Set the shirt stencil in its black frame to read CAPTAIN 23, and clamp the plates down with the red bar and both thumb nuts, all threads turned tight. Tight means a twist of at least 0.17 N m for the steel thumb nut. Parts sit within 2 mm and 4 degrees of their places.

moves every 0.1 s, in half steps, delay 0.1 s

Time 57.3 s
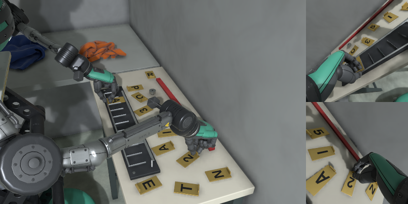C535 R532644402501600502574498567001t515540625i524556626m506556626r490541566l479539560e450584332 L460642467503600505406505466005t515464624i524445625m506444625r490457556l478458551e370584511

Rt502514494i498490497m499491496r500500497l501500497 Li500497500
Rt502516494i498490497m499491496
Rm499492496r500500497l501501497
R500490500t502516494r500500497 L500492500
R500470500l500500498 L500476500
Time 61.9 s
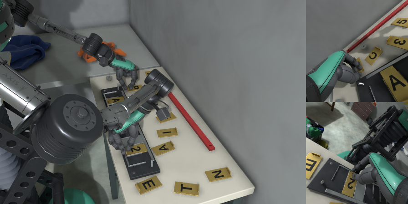C535 R481641401498600499403498474002t514537625i523552626m507555625r490543556l478541551e465575343 L477644493507600502405508468002t515465624i524448626m506448625r490459566l478461560e374578518

R500500500t501496500i500506498m500505500r500499504l500499503 Lt502483494i498506497m499504496r500500497
Ri501509499 Lt502484494m499505497l501500497
Ri501507499r500498507l501498506 Li498507497r500500497
Rt500499500i500504500l501499503 Lt502486495r500500497l501500498
R500492500r500501503l500500503 L501490503r500500497l500500498
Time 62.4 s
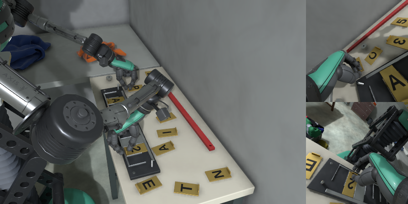C535 R481641401498600499403498474012t515533624i524561626m507560625r490541562l478539556e465575343 L477645493507600502405507468000t515462623i523449625m506448624r490459562l479461556e374578518

R500478500i500499500r500500502l500500502e512482492 L499470502r500500497l500500498
R506466502500510500500r500500502l501499502e517474485 L498446490501500498500
R512462503500528500500t500501500l501500502 L490432472502500496500m500506497r500499497l500499498
R520472504502550501500r500499501 L480440450502500494500
R528486505500570500500r500499501l500500501 L472466432504500491500
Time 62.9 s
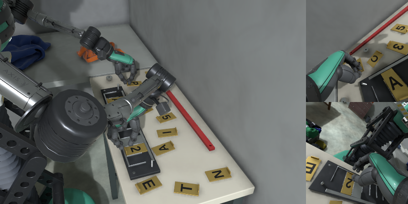C535 R482635402498600499401498486012t515533624i524560626m507560625r490541565l479539559e467571339 L476634490509600503406509468000t515461623i523449625m506448624r490459558l479460553e372575520

R534496508500582500500 L466490416503500488500r499499499l500499498e486524477
R537500509500590500500 L463500411503500488500e487530469
R539500510501594498500 L463498411503500488500e488534462
R539500510501594498500 L463498411505500489500r500499499e487538458
R539500510501594498500 L468514422504500491500
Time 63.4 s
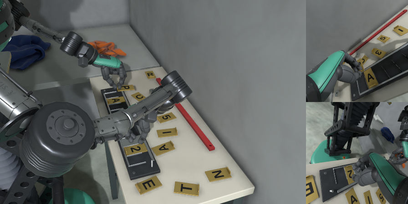C535 R491634404498600500419498558011t515534624i524560626m507560625r490540566l479539560e462572329 L467631469518598506407519469000t515461623i523449625m506448624r490458556l478459551e369583512

R538500512501594498500 L474542437503500493500
R538500512501594498500 L482550460502500494500
R538500512501594498500 L491530481
R538500512502594496500
R538498512502594496500
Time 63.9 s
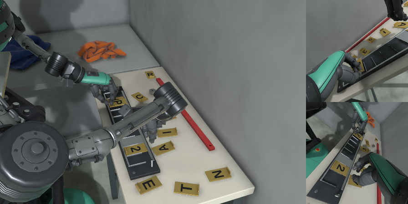C535 R502634407498600501488499599011t515534624i524560626m507560625r490540566l479539560e455572319 L463639457523597508408525469000t515461623i523449625m506448624r490457556l478459551e367588505

R538498512501594498500e473514487
R538498514501594498500
R535500515501592498500
R535498515502588496500
R532508511500578496500
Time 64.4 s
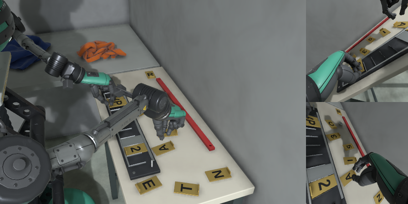C535 R511634409499600502564499576011t515534624i524560626m507560625r490540566l479539560e448579321 L463639457523597508408525469000t515461623i523449625m506448624r490457556l478459551e367588505

R527528509499564497500
R517534507498542499500
R507520503498520499500
R500506500
hold
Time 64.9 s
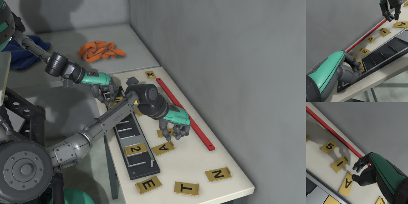C535 R517639411500600502589499545011t515534624i524560626m507560625r490540566l479539560e445586329 L463639458523597508408524469000t515461623i523449625m506448624r490457556l478459551e367588505

hold
hold
R499510502 L502504501502496494500
R499520502499500497500 L503506499506492492500
R498524499 L502508496
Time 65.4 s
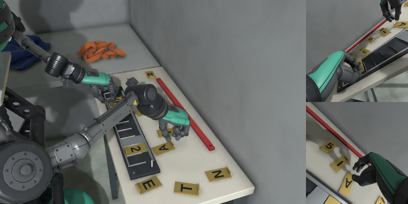C535 R516640411501600501589499545011t515534624i524560626m507560625r490540566l479539560e445587330 L463640458525596509409527468000t515461623i523449625m506448624r490457556l478459551e366589503

R499520497 L501506498
R501514498 L500508500
R502508501 L502510501499500502500
L504508502496500516500
R500502500 L506504502490500528500
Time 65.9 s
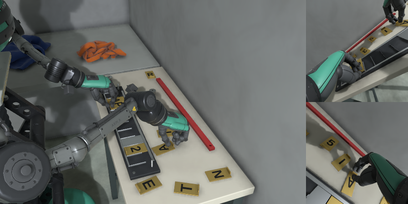C535 R516644411502600501589498545011t515534624i524560626m507560625r490540566l479539560e444587330 L463642457525596511410527467000t515461623i523449625m506448624r490457556l478459551e367590502

Rt500499500 L506502502489500532500
L504502502490500528500m499507496
L502502501495500517500
hold
hold
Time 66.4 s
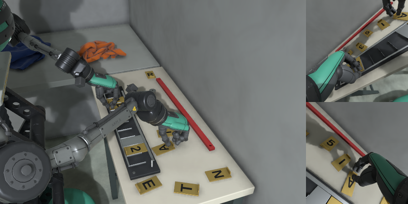C535 R516644411502600501589498545011t515534624i524560626m507560625r490540566l479539560e444587330 L463642457504600504406505465000t515462623i523449625m506448624r490457556l478459551e372591502

Rt500502500i500497500m500497500 Lt501490497i499505498m500505498
R500502500t500504500i500495500m500495500 Lt500497499i500502499m500502499
Rt500504500i500494500m500495500 Lt500501500i500499500m500499500
Rt500504500i500494500m500495500 Lt500501500i500498500
Rt500505500i500499500m500499500 Lt500502500i500498500m500498500
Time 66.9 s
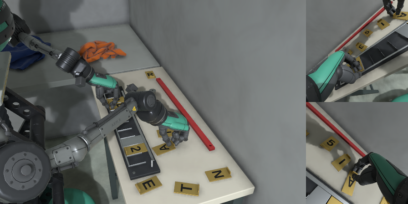C535 R516644411502600501589498545003t515537624i524555626m507555626r490540566l479539560e444587330 L463642457504600504406505465001t515463624i523448625m506447624r490457556l478459551e372591502

Rt500505500 Lt500502500i500497500m500498500
Rt500501499i499497499m500498499 Lt500502500m500498500
Rt501506498i498492498m499494498r500500499l500500499 Lt500501500i500497501
Rt502511495i498489496m499491496r500500497l501500497 Lt500499500i500497501
Rt502517494i498489496m499491496
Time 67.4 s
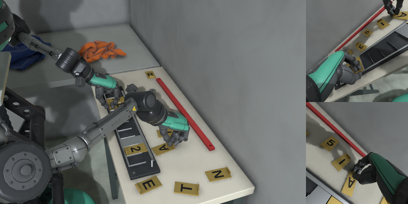C535 R516644411502600501589498545000t515539624i524553626m506553625r490540565l479539558e444587330 L463643457504600504406505465006t514465624i523446625m506444624r490457556l478459551e372591502

R500498500t502517493i498491496r500500497l501501497 L500498500
R500480500r500500497l501500497 L500486500i500497501e508496508
R499458502500498500500r500500497l500500498 L504470502500502500500
R491440505500482500500r500500497l500500498 L516456509499518502500i500498500m500498500r500501502l500501501
R478438510499462502500 L530456517499538502500t500501501i501498500m500497501r500501504l500501503
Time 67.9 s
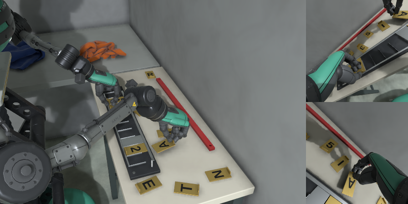C535 R516637411502600501587498549000t515539624i524552625m506553625r490540560l479539554e445586328 L464638458503600503405504469006t514464624i523442625m506444624r490458556l478459551e374589505

R466460520499438502500r500501497l500501498 L549472527499560502500m500497501l501502506
R459484526499422502500 L560490532497576501500t501502500m500498501r500501506
R454498528497412503500 L571500538497584503500i500499500
R453500530497410501500r499501499l500501499 L572502541497588503500m500499500r500501505l500500502
R451500529499410502500 L570500540497584501500r500500502l500500502
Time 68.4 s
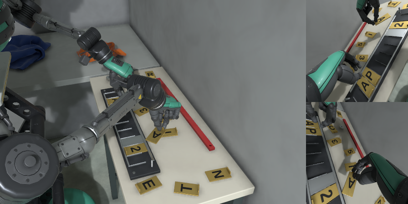C535 R505632417501600499539501592000t514539624i524552625m506553625r490541557l479541552e453577323 L479634466502600501406501533011t515466624i524440625m506441625r490460564l479461557e385575519

R452502528499410502500 L566498538497578501500r500500502
R451500529497408501500r500501499l500501499 L558514533497568501500l500500502
R448500530497406501500 L550534525497556501500
R448500532497404501500 L531536515498536499500
R446500532497404501500
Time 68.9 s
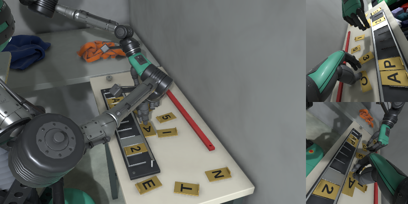C535 R492632425502600498460502591000t514539624i524552625m506553625r490542556l478542551e461575334 L493639473501600498435502576011t515466624i524440625m506440625r490460566l478461560e402571517

R445498533497404501500 L500502500499504497500l501500500
R444498531498404499500
R444498531498402499500 L498500499500500500500
R446500530496404498500
R448498530499406497500
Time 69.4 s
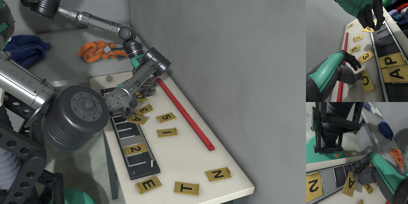C535 R478632432504600499405504530000t514539624i524552625m506553625r490542556l478542551e468574354 L493639473501600498437502577011t515466624i524440625m506440625r490460566l479461560e402571517

R451500529499410497500
R458514524499424497500
R466536518498440499500
R480536511500464500500
R491518505500484500500
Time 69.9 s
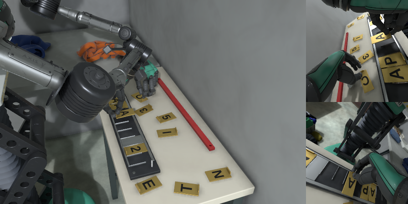C535 R469638438505600502405506470000t514539624i524552625m506553625r490542556l478542551e467574371 L493639473501600498437502577011t515466624i524440625m506440625r490460566l479461560e402571517

hold
R501500498
hold
R501502498502506501500 L500506500
R502502496505512504500 L503514499
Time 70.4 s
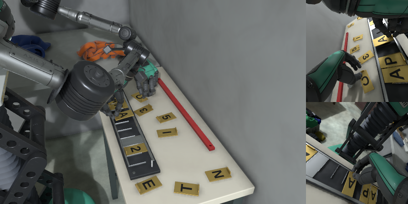C535 R469638438505600502405506470000t514539624i524552625m506553625r490542556l478542551e467574371 L493640473501600498437502577011t515466624i524440625m506440625r490460566l479461560e402571517

R502504496505510504500 L503520497
R501506498 L502518496
R500508500 L501514498
R498508499 L500508500
R498508499498500504500 L500504500
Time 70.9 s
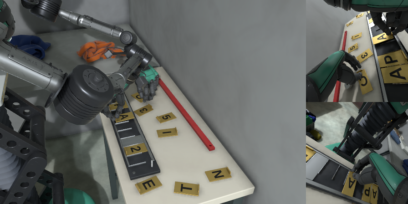C535 R469640438503600504404504474000t514539624i524552625m506553625r490542556l478542551e466575369 L494644473501600498437502577011t515466624i524440625m506440625r490460566l479461560e403573515

R500506500496500509500
R500504500495500511500
hold
R499502497
Lt499500501
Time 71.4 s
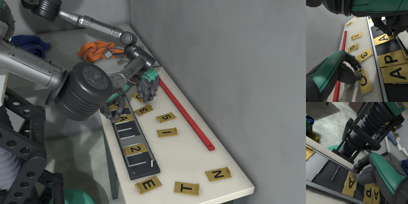C535 R469641438497600502403498474000t514539624i524552625m506553625r490542556l478542551e466575372 L494644473501600498437502577011t515466624i524440625m506440625r490460566l479461560e403573515

hold
R500500500499500502500
hold
hold
Rt503515495i498493498r500501500 Lt500498500i500501500m500501500
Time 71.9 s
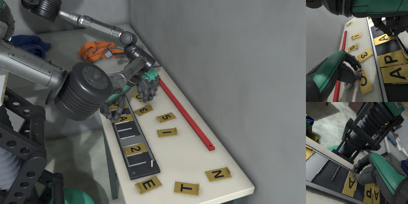C535 R468641438497600502403497474000t514539624i524552625m506553625r490542556l478542551e466575372 L493644473501600498437502577011t515466625i524440625m506440625r490460566l479461560e403573515

Rt501507498i499497499m500497498 Lt500494500i500505500m500505500
Rt500499500i500500499m500501500r500499500 Lt500493499
Ri500501500r500499500 L500502500t500493499i500506500m500505500
Rt500499500i500502500m500502500 Lt500495500i500506500m500499500
Rt500498500i500502500m500502500 Lt500495499i499502499m500502499
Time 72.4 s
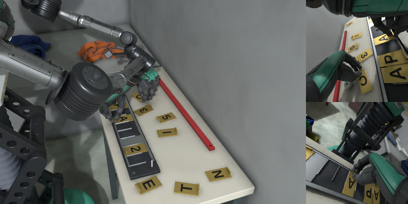C535 R468641438497600502403497474002t514537624i524553626m506554625r490542556l478542551e466575372 L494644473501600498437502577000t515460625i524445626m506444625r490460566l479461560e403573515

Rt500496500i500504500m500504500 Lt501489495i498505497m500505497r500500498l500500498
Rt501495500i500506500m500505500r500500503l500498504 Lt502483493i498508496m499508497r500500497
Rt501494500r500499503l500499503 Lt502483493m499507497r500500497l501500497
Rt501495500r500499507l501498505 Lm499507497r500500497
Rl500500503 Lr500500497l501499497
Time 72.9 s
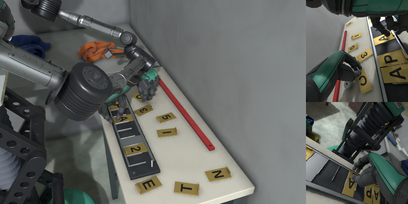C535 R468641438497600501403497474013t515531624i524560625m506560625r490541560l478540554e466575372 L493644473501600498437502577000t515458624i524445625m506445625r490460563l479461557e403573515

R500488500l500500503 L500484500r500500497
R501474498500502500500r500500502l500500502 L500464500r500500497l500500498
R508464490500516500500t500502500r500500502 L493444501500514500500r500500497l500500498
R521464476500534500500t500503500r500500502e514494445 L480436502502532501500
R537474459500558500500l501500501e509498415 L466448503504554502500r500499498l500499498
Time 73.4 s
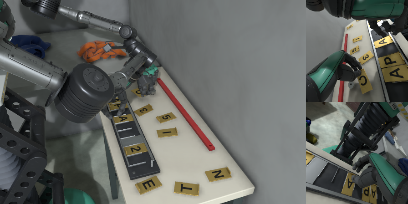C535 R470635436497600502401497485013t515532624i524560625m506560625r490540565l478540558e467574367 L492635473501600499445502583000t515459624i524446625m506445625r490460558l479460553e402570518

R549488445500580500500e499504393 L454474502503572503500
R556500434500594500500 L445492503503586503500
R559502431500600500500l500499501 L439498505501592503500r499499499l500499499
R560500430500602500500 L439498505502594501500
R562500430500602500500 L437500506504596502500
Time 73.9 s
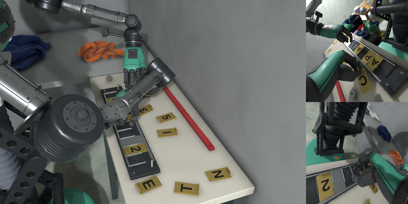C535 R484634420499600503421498561012t515533624i524560625m506560625r490540566l479539559e463575337 L478632474501600501513499599000t515459624i524446625m506445625r490458557l478459551e406567517

R562500430500602500500 L437498506504596500500r500498499e524486495
R562500430500604500500 L437498506503596499500e518486499
R560500430500604500500t500501500 L439498507503592499500e513488501
R560500430500602500500 L441500506503588499500e508492501
R562500430500602500500 L450518505503576499500
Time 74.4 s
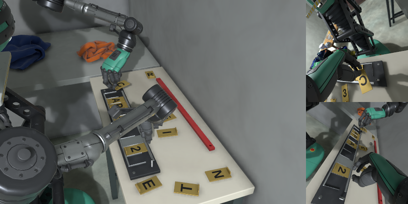C535 R500634402500600502500498600011t515533624i524560625m506560625r490540566l479539560e452569313 L462632475505600503581495559000t515459624i524446625m506445625r490457556l478458551e409564517

R561500432502602501500 L459542505503560499500
R560500434502602501500 L473542502500538500500
R560500434500602500500
R561500432500604500500
R562502430500604500500 L500500500502500501500i498509497
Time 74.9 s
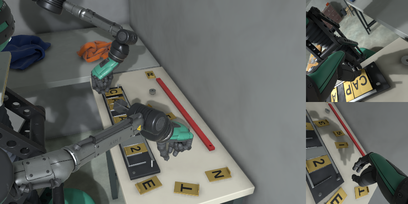C535 R516634385500600502578498562011t515534624i524560625m506560625r490540566l479539560e444566305 L457638476506600502594494532000t515459624i524446625m506445625r490457556l478458551e410566516

R561502432498602499500
R559502436498598499500e494548536
R551516445498584499500e501546544
R540536456498568499500e504544547
R522538474497542501500
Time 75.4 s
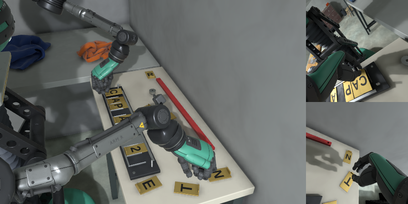C535 R530637369502600502599498490011t515534624i524560625m506560625r490540566l479539560e442577313 L457638476506600502594494532000t515459624i524446626m506445625r490457556l478458551e410566516

R506520490497518501500 L500498500
hold
hold
R499502502
hold
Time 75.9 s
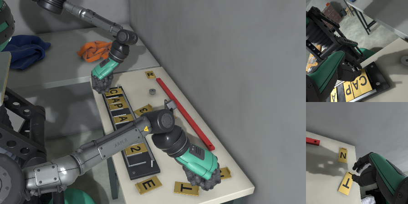C535 R531639368502600501598499482011t515534624i524560625m506560625r490540566l479539560e442579315 L457638476506600502594494532000t515459624i524446626m506445625r490457556l478458551e410566516

R500504500 L500502500499500497500
R501512503 L501508498500496494500
R500520504 L501512498501492492500
R500520504 L500512500
R501518503 L499510502500498500500
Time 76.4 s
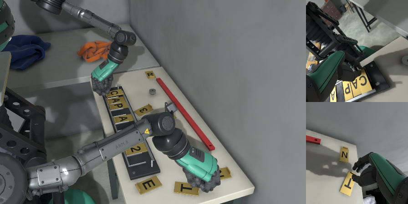C535 R531642369501600501598499482011t515534624i524560625m506560625r490540566l479539560e442580317 L457640476509600503593490536000t515459624i524446626m506445625r490457556l478458551e408566517

R500514500 L502506501496500509500
R500508500 L503504499493500517500
L503502499494500515500
L500502500498500510500
Rt500500501
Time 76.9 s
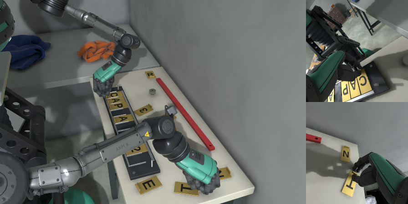C535 R531644369502600501598499482011t515534624i524560625m506560625r490540566l479539560e442581318 L457642476500600499593501536000t515459624i524446626m506445625r490457556l478458551e412568514

hold
hold
hold
Rt500505500i500496500m500496500 Lt501489496i498506497m500505498
Rt500506500i500495500m500495500 Lt500498499i500501499m500501499
Rt500506500i499495500m500495500 Lt500501500i500499500m500499500
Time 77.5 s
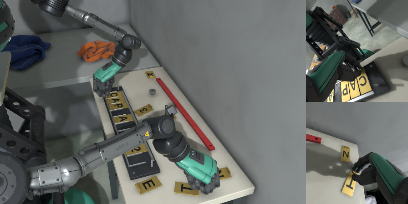C535 R531644369502600501598499482005t515537625i524557626m507557625r490540566l479539560e442581318 L457642476499600499593501536000t515460624i524446625m506445625r490457556l478458551e412568513

Rt500506499i499496500 L500500500499500502500t500501500i500499500m500498500
Rt500506498i499497499m500498499 Lt500501500i500498500m500498500
Rt501511495i499495497m499495497r500500497l501500498 Lt500502500i500497500m500497500
Rt502516493i498492496m499493496 Lt500506500i500495500m500496500r500501502l500501501
Rr500500497l501500497 Lt500507500m500498500r500500504l501503503
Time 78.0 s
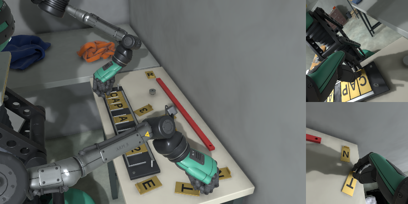C535 R531644369502600501598499482000t515541624i524555625m506555625r490540564l479539558e442581318 L457642476498600499593502536006t515462624i524442625m506441625r490457556l478459551e412568513

Rr500500497l501500497 Lt501506500i500498500r500501504l501502505
Rm500493497r500500497 Lt501504500r500503504
R498494499r500500497l500500498 L502496501r500503504l500500502
R498468499r500500497l500500498 L502482501t500502500r500501504l500500502
R498440504500496500500 L501466503500496500500t500499500r500499503
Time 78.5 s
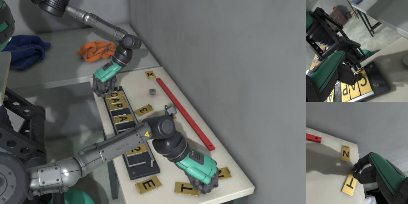C535 R531642369501600501598499482000t515542624i523555625m507555625r490540560l479539554e442580317 L457640476498600499593502536014t515469624i524440625m506440625r490460563l479461556e412568514

R489428517500478500500r500501497l500501498 L500458515500480500500r500500502l500500502
R474438532499458502500 L501462529500460500500t500498500r500500502l500500502
R458466548499436502500 L501478544500438500500
R451488560499420502500r499501499l500501499 L502492553500424500500e445484538
R444498568499410502500 L504500558500418500500e441482538
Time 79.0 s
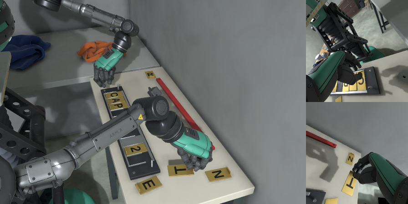C535 R523631378500600500597499524000t515542624i523555625m507555625r490541557l479540552e442572309 L457633484499600499572502569012t515467624i524440625m506440625r490460566l478461559e403564521

R442498571501406503500 L504500554500422500500
R442500571500404504500r500502499l500501499 L503500545498436499500
R444500572499406502500 L501498533498454499500
R442500571499406502500 L501498518500476500500
R441500573499404502500 L500500504500492500500
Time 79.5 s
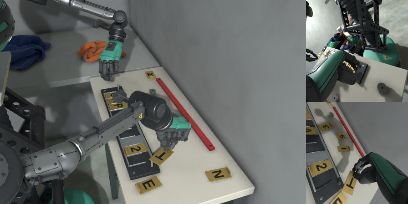C535 R508631396499600498549502587000t515542624i523555625m507555625r490543556l478542551e449567309 L458633494499600498530502595012t515467624i524440625m506440625r490460566l478461559e392561527

R441500573499404502500
R441500573499404502500
R441500573499404502500
R441498575499404502500
R439498574499404502500
